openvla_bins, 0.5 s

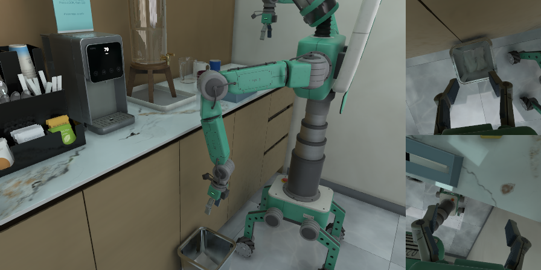R 357 -546 1671, -2 91 42, 48 -36 80, 116. L 42 317 1283, -19 83 52, 59 -32 74, 60. Camera 1334, 2 -91 -42

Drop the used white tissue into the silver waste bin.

done
